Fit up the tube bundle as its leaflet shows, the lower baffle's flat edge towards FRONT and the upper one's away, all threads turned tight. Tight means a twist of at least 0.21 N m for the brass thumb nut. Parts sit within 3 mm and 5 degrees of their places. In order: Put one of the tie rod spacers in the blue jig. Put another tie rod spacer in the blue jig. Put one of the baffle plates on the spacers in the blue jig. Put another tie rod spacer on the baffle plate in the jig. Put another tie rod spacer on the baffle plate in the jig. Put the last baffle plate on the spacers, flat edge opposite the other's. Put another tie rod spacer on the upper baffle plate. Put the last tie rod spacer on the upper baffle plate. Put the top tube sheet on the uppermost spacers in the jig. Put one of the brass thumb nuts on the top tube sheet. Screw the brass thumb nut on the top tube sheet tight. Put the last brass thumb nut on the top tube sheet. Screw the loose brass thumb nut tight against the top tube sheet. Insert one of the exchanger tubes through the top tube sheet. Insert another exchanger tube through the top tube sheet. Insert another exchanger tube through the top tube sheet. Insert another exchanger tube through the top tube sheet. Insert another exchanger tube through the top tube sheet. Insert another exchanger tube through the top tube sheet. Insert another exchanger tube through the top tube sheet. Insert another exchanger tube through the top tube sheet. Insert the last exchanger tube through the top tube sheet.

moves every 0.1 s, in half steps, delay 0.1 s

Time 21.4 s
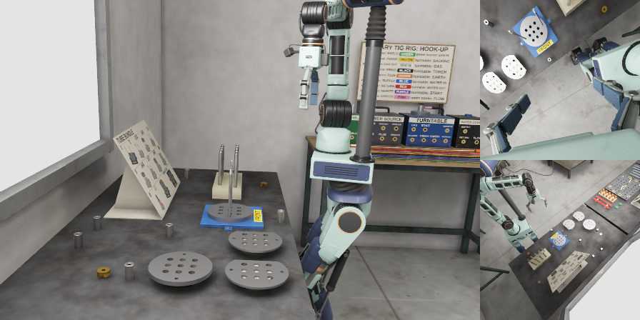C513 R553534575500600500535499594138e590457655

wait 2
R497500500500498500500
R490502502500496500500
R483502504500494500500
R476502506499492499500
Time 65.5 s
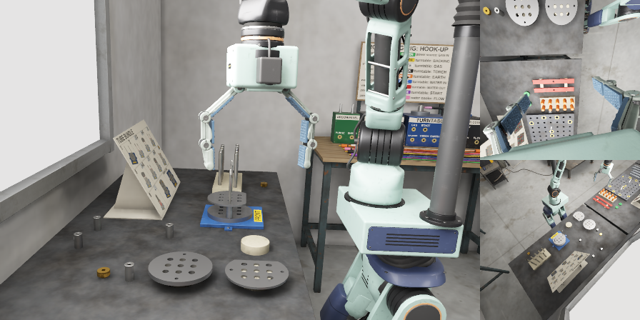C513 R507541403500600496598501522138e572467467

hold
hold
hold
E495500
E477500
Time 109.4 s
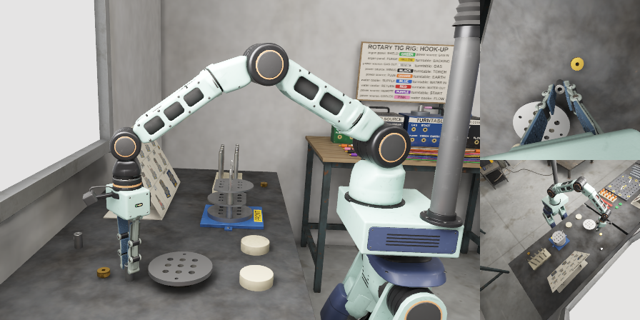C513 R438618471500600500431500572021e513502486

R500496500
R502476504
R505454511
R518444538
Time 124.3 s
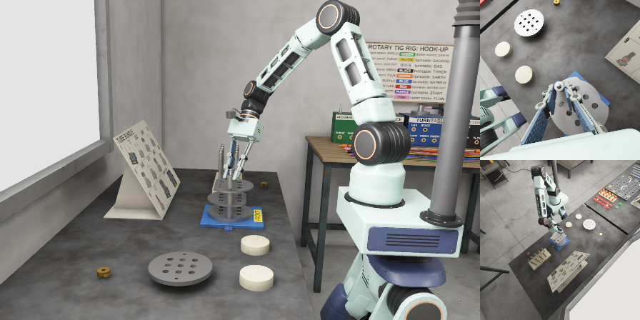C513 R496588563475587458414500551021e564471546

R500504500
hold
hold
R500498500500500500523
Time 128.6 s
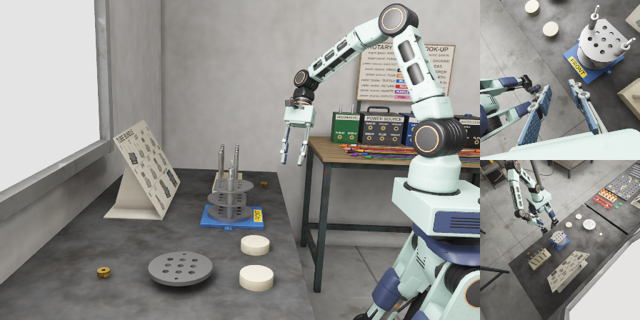C513 R545580588486590459406502535044e612469570

R490518469513462490500e462506484
R490518469515458490500e462508482
R488518469517454490500e459508478
R486518469519450488500e457510475
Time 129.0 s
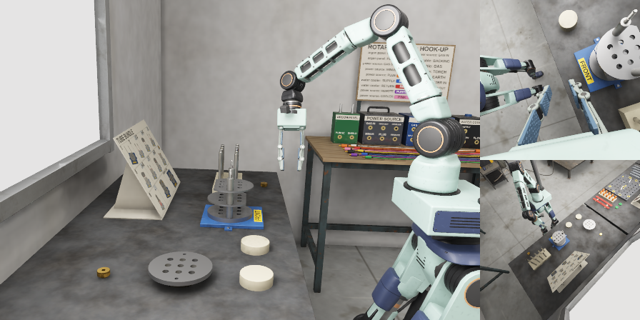C513 R543584581504594467400506505044e604471566

R482516468519448488500e454512469
R478514468521444490500e454512463
R473512471523442489500e453512457
R466508470525440489500e452512451
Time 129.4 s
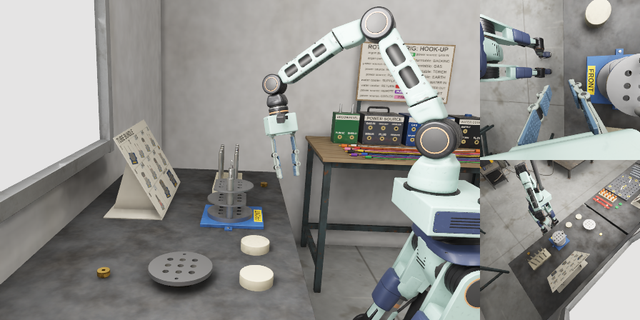C513 R539587575522597487407517467044e594473558

R460504466527438489500e456514445
R454500465529438491500e459514440
R447494460529436493500e462514434
R438488453531436492500e468514427
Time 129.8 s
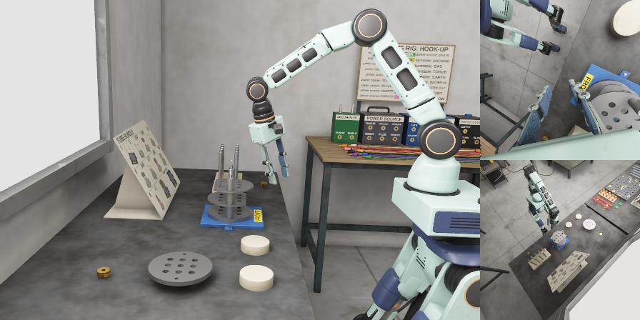C513 R529588567529594519432534434044e584476545

R431482445532436494500e471516423
R428476436532438496500e479516422
R427470426534438498500e485514417
R426466414536438500500e491514417
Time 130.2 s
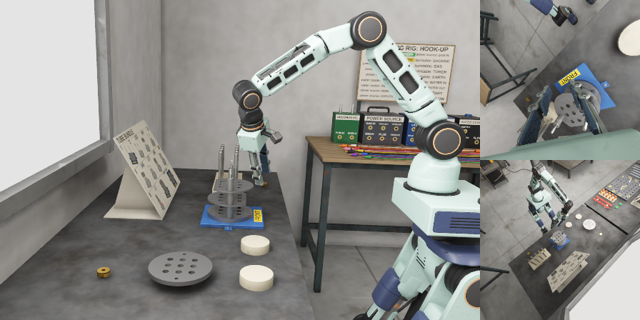C513 R514583554516585551470553421044e579480528

R425462404534440502500e496516414
R430460393535442504500e505516415
R435454385533444504500e511516418
R444452376533446506500e515514422
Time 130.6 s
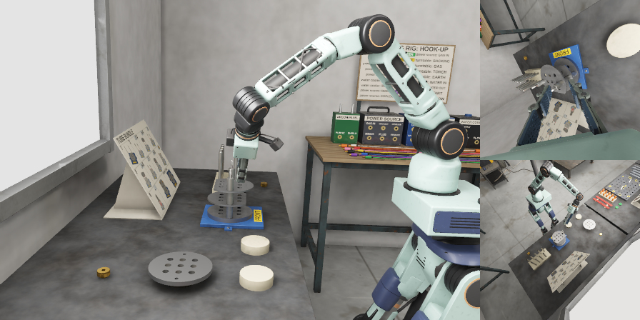C513 R499575533487568572503573432044e579484510

R451450371531450509500e520514425
R461452370529454511500e524514431
R471452368527456511500e529512434
R481452371523460511500
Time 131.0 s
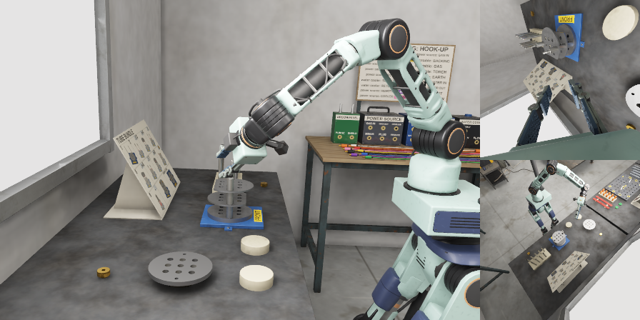C513 R489564505457549575519587454044e584487495

R490456376521464512500
R497460386519466512500
R502462395517470512500
R506466407515474510500
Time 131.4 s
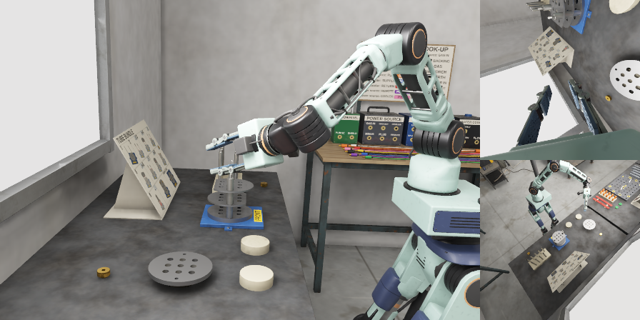C513 R487555478434534567521594474044e590489485

R507472421513480509500
R509478437511484507500
R509482451507486507500
R507488469505490506500
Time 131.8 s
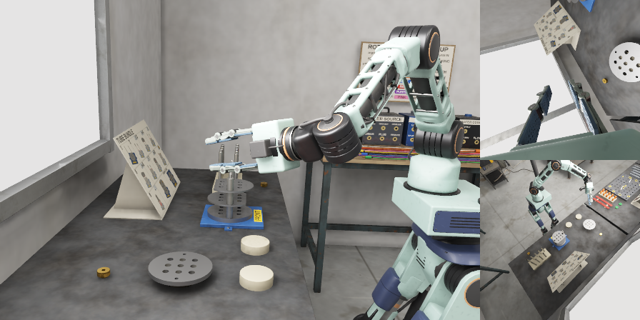C513 R489549462423524560519597485044e594490480

R502494484
hold
hold
hold
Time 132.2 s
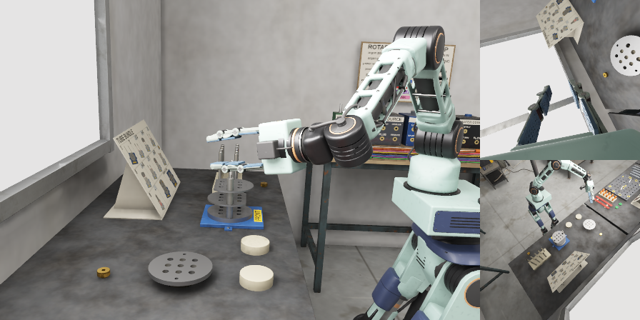C513 R490548459421522558517598487044e594491479

R509522505500500500477
R517548510
R523574511
R525590511
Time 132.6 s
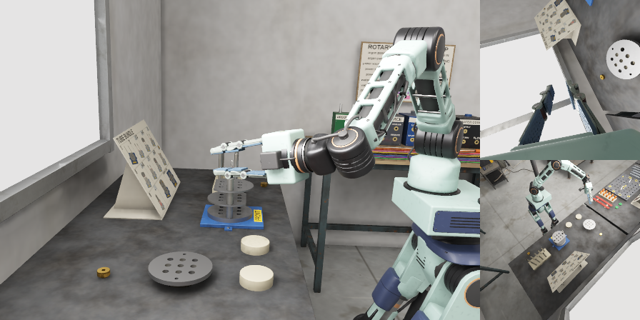C513 R493557461421521558517598487021e594492478

R521600510
R515604508
R507608505
R500606500
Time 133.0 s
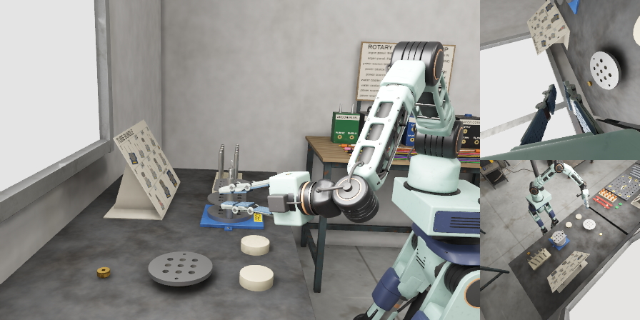C513 R496579462421521558517598487021e591502472

R491606495
R485604492
R479596488
R476586487
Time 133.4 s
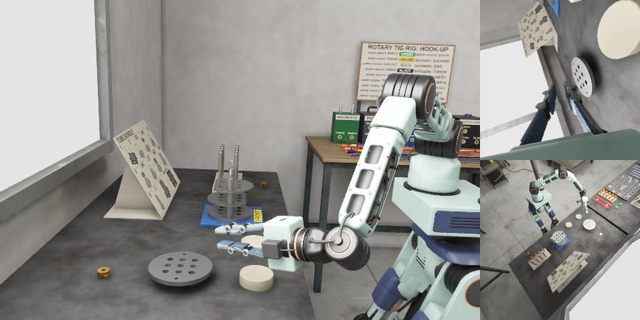C513 R493602461421521558517598487021e586520465

R481566488
R485542492500498498500
R489522495
R494512499
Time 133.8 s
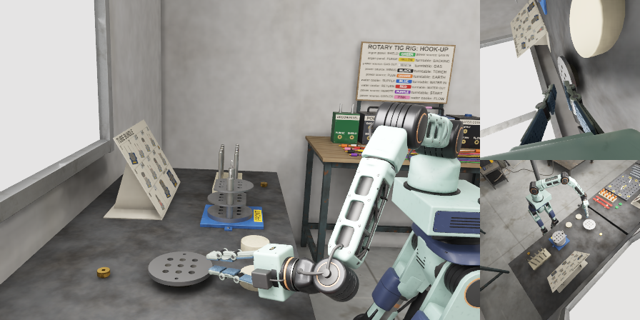C513 R490612459422522558518598487021e584531464

R498506498
hold
hold
hold
R498516498
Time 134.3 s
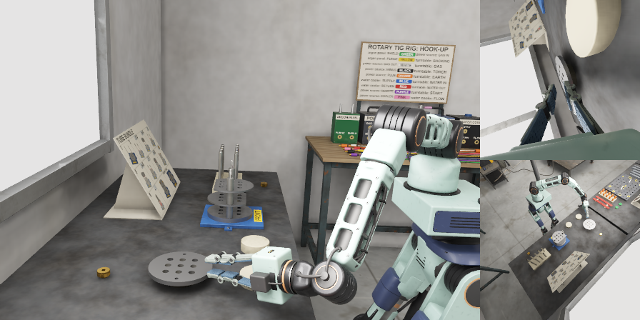C513 R490613459421522558518598487021e584532464

R496532496500498500500
R488536501
R483526506
R476518515
